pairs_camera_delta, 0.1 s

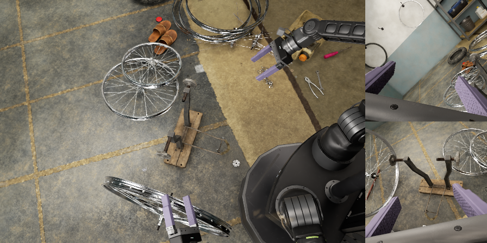R 314 -225 1286, -66 44 61, -8 -84 53, 95. L -20 259 1013, -24 -88 42, 57 22 79, 110. Camera 1783, -6 -40 -92

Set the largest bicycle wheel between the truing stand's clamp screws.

R: position x=-45 y=+1 z=-6 rotation rx=+0.5 ry=+6.8 rz=+1.4 grip=-3 | L: position x=-9 y=+33 z=+7 rotation rx=-1.4 ry=-7.5 rz=+2.8
